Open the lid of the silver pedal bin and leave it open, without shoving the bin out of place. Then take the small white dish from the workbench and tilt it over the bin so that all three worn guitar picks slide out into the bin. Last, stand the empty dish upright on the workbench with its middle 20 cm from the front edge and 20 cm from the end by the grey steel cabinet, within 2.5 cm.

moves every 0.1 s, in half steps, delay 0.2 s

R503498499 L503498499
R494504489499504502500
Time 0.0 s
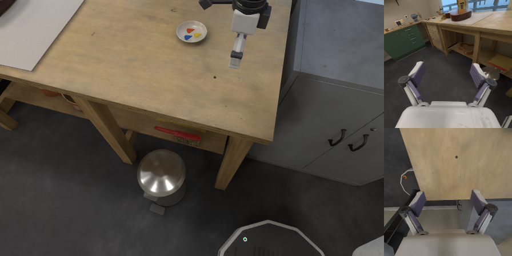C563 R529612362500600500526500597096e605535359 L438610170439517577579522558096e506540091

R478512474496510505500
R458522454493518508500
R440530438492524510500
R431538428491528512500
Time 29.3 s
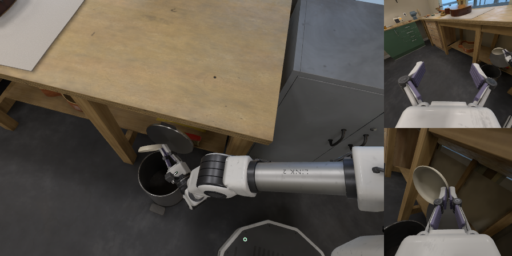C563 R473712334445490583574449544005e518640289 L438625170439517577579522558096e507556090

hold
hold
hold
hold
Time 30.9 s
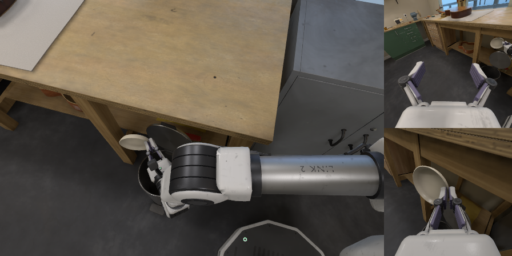C563 R465681326458513590588482544005e505596277 L438620169439517577579522558096e506550091

R503414493466516521500
R507418498469516520500
R512422502469516520500
R518428509469518520500
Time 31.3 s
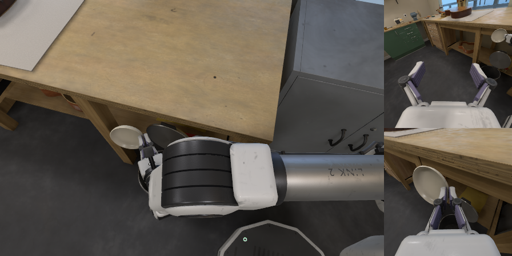C563 R464664323463527589593504538005e505573270 L438620169439517577579522558096e506550091

R522432515467518519500
R528438522467520519500
R532444523468520517500
R535450526469522518500
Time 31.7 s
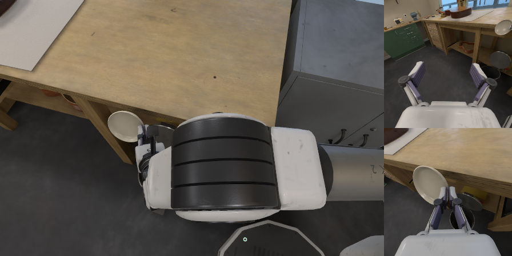C563 R467650324468541585594523524005e510553268 L438620169439517577579522557096e506550091

R538454530469522518500
R541460533470522516500
R543464534468520516500
R545470534468520516500
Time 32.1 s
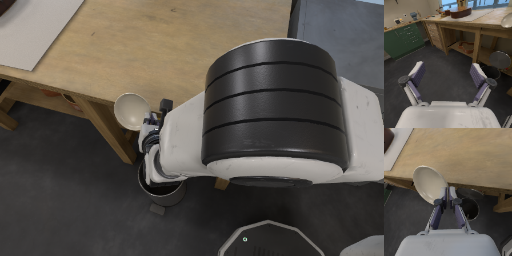C563 R474639330474557578592539502005e520534277 L438620169439517577579522557096e506550091

R546472535468522516500
R547476533470522516500
R547480533470522516500
R551484535472522517500
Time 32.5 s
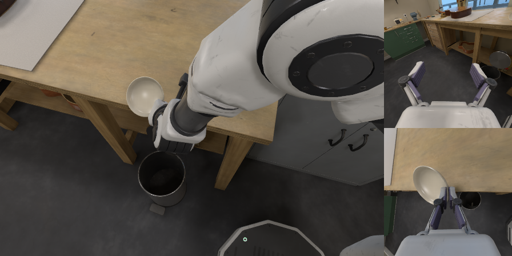C563 R481633335477569568587546482005e528525288 L438620169439517577579522557096e506550091

R551486535472522517500
R553488535472522517500
R555490536472524517500
R558492538475526516500
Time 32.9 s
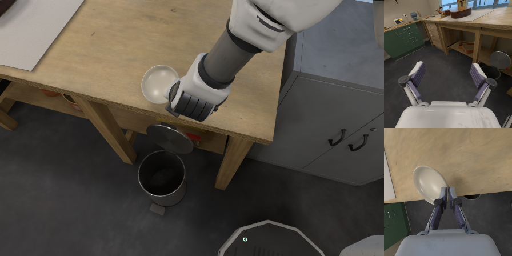C563 R490630342478579557577550460005e541518306 L438620169439517577579522557096e506550091

R560494538476526517500
R566498540477528515500
R573502545480530514500
R579508550487534510500
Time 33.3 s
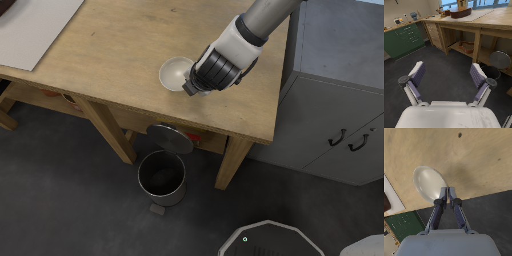C563 R501628349476586545563549439005e562518329 L438620170439517577579522557096e506550091

R584514554493536506500
R584526554497536501500
R578538549501530496500
R555550534503520497500
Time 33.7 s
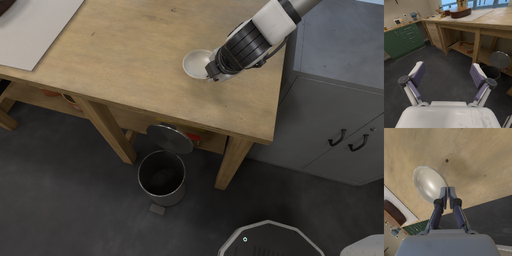C563 R516630358478589539544545422005e589533352 L438620170439517577579522557096e506550091

R532556517503510499500
R515550506502504501500
R506538500
R504526500
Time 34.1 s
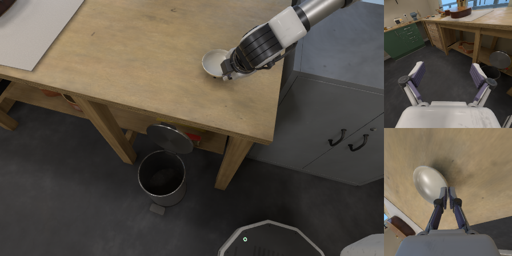C563 R527640366484590541532544416005e602554363 L438620170439517577579522557096e506550091

R504518500
hold
R503502499
hold
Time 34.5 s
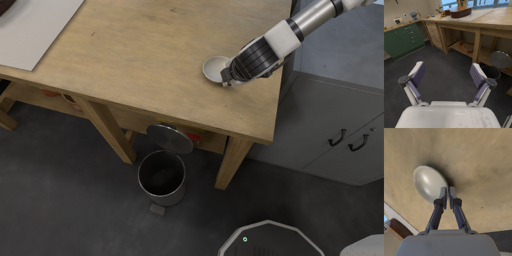C563 R527646366484589542532545416005e600557364 L438620170439517577579522557096e506550091

hold
hold
L503498499
hold
R505496498
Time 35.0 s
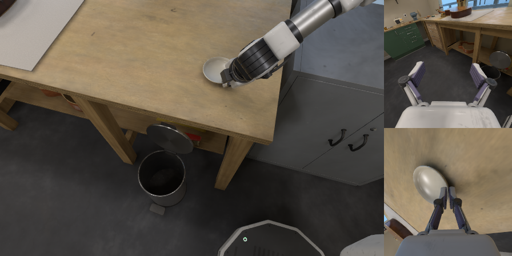C563 R527647366484589542532545416005e600556364 L438620170439517577579522558096e506550091

hold
hold
hold
R503498499500500500512
hold
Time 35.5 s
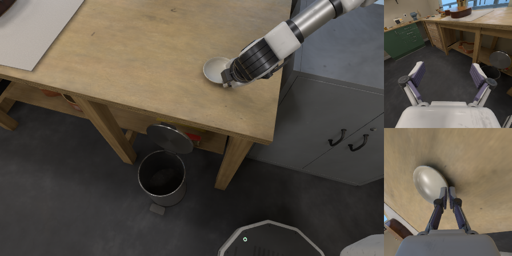C563 R528647366484589542532545416005e600557364 L438620170439517577579522557096e506550091

hold
hold
R503494499
R506476490
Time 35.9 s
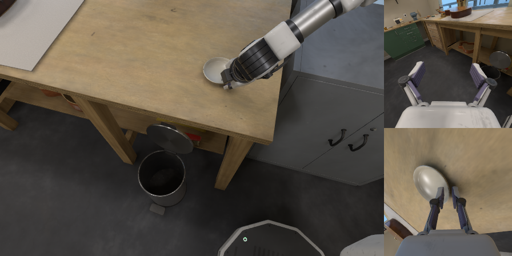C563 R528647365484589542532545416018e600557364 L438620170439517577579522557096e506550091

R510452480500500500538
R514424475501502498500
R513408477503502497540
R508408484505504493540
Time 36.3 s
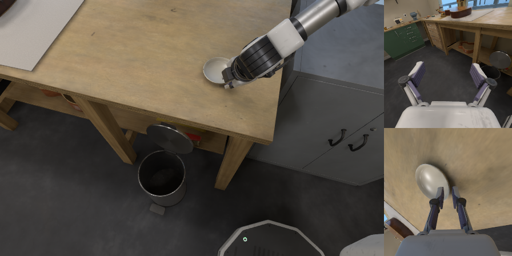C563 R528642364484589542532545416024e603557364 L438620170439517577579522557096e506550091

R504418491506506490532
R500436496507506488500
R501452498505506491500
R503476499
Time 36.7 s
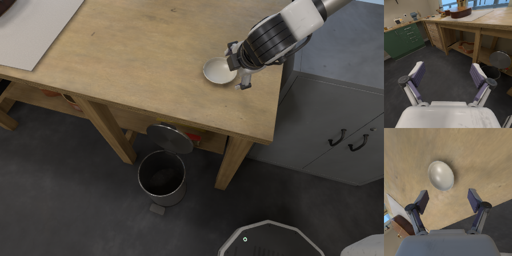C563 R530625360488589545531546417095e603542358 L438620170439517577579522558096e506550091

hold
hold
hold
hold
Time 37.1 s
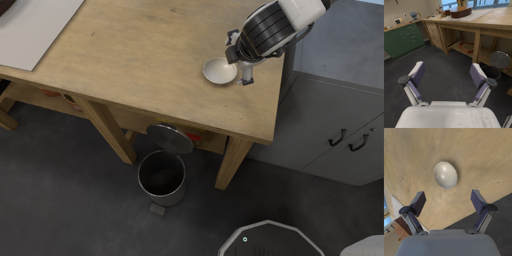C563 R529619360493588547531547417096e600533352 L438620170439517577579522557096e506550091

R501498498501500498500
hold
hold
hold
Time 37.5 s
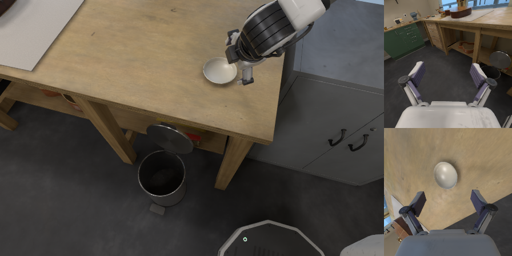C563 R529620360493588547531547417096e599533352 L438620170439517577579522557096e506550091

hold
hold
hold
hold
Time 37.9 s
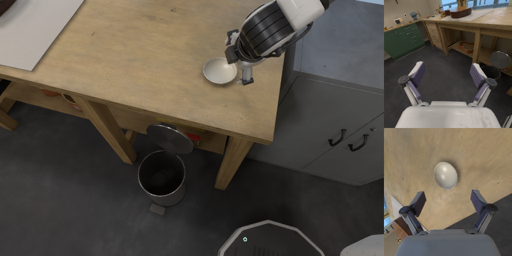C563 R529619360494588547531547417096e599532352 L438620170439517577579522557096e506550091

hold
hold
hold
hold
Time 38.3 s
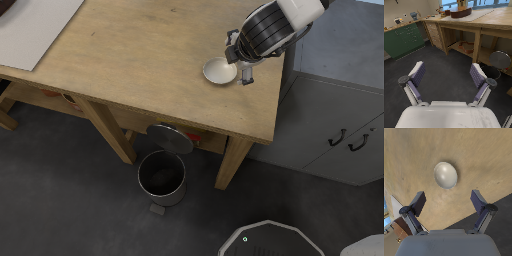C563 R529619360494588547531547417096e599532352 L438620170439517577579522558096e506550091

done
